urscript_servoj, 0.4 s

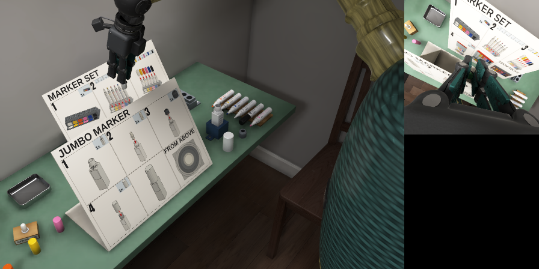R joints 131 44 51 110 -83 -66 -114, 765 -223 343, 31 -5 -95, -13 -99 1, 12. Torso joints 690. Camera 249 576 933, 25 -71 -66, -94 -34 0
servoj([2.2847, 0.7663, 0.8952, 1.9168, -1.4456, -1.1540, -1.9931])
rq_move(228)
set_torso([0.690])

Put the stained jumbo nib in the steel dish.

servoj([2.1553, 0.6196, 0.9353, 1.7453, -1.4392, -1.0716, -2.0862])
rq_move(255)
